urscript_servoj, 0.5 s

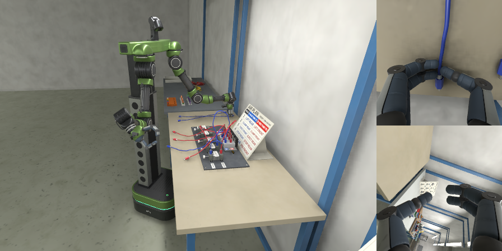R joints 75 13 114 40 -101 -80, 403 -611 282, 97 18 -16, 8 42 91, 24, tips 0 -21 130, 12 20 130, -12 20 131. L joints 33 25 69 -38 -88 -94, 509 578 1, 6 0 -100, -49 87 -3, 2, tips 0 10 130, 12 -9 132, -12 -9 132. Torso joints 661. Base. Camera 961 -1467 804, -37 83 -40, 91 41 0
servoj([1.3027, 0.2239, 1.9979, 0.7031, -1.7542, -1.3998]) # right
rq_move(207) # right
set_thumb([0.000, -0.021, 0.130]) # right
set_index([0.012, 0.020, 0.130]) # right
set_middle([-0.012, 0.020, 0.131]) # right
servoj([0.5818, 0.4431, 1.1970, -0.6650, -1.5423, -1.6391]) # left
rq_move(250) # left
set_thumb([0.000, 0.010, 0.130]) # left
set_index([0.012, -0.009, 0.132]) # left
set_middle([-0.012, -0.009, 0.132]) # left
set_torso([0.661])
set_base([0.000, 0.000, 0.0000])

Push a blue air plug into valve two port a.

servoj([1.3029, 0.2245, 1.9984, 0.7035, -1.7551, -1.3992]) # right
rq_move(206) # right
set_thumb([0.000, -0.022, 0.129]) # right
set_middle([-0.012, 0.020, 0.130]) # right
servoj([0.5805, 0.4383, 1.2249, -0.6620, -1.5619, -1.6527]) # left
rq_move(254) # left
set_thumb([0.000, 0.005, 0.126]) # left
set_index([0.012, -0.003, 0.128]) # left
set_middle([-0.012, -0.004, 0.128]) # left
set_base([0.000, 0.000, -0.0002])
